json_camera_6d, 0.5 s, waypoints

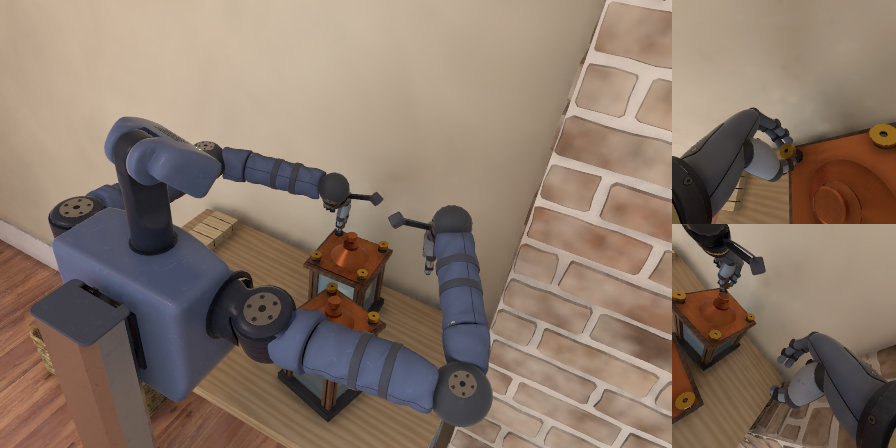R 205 81 1222, -6 76 65, 19 -63 75, 37, tips 15 21 125, 23 72 125, 6 73 125, -10 40 66, -21 39 59. L 13 -4 1498, -7 74 67, -16 65 -74, 18, tips 15 -28 124, 24 -62 126, 7 -62 125, -10 -43 56, -21 -39 53. Base. Camera 1994, 7 -79 -61
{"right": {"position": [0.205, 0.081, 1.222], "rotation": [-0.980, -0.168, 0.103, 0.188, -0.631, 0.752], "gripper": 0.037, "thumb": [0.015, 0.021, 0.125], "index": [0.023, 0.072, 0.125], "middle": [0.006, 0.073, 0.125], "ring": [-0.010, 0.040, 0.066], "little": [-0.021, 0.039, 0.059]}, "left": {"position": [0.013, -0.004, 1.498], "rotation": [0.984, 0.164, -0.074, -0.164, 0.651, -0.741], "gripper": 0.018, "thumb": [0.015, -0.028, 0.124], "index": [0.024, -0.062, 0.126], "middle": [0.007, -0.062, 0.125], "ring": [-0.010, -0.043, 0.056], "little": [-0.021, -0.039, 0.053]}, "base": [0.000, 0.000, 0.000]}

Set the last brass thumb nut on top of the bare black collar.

{"right": {"position": [0.205, 0.081, 1.222], "rotation": [-0.980, -0.168, 0.103, 0.188, -0.631, 0.752], "gripper": 0.037, "thumb": [0.015, 0.020, 0.125], "index": [0.023, 0.073, 0.125], "middle": [0.006, 0.073, 0.125], "ring": [-0.010, 0.040, 0.066], "little": [-0.021, 0.039, 0.059]}, "left": {"position": [0.013, 0.001, 1.502], "rotation": [0.983, 0.169, -0.070, -0.164, 0.646, -0.745], "gripper": 0.004, "thumb": [0.017, -0.047, 0.118], "index": [0.022, -0.052, 0.123], "middle": [0.006, -0.054, 0.122], "ring": [-0.010, -0.043, 0.056], "little": [-0.020, -0.039, 0.053]}, "base": [0.000, 0.000, 0.000]}
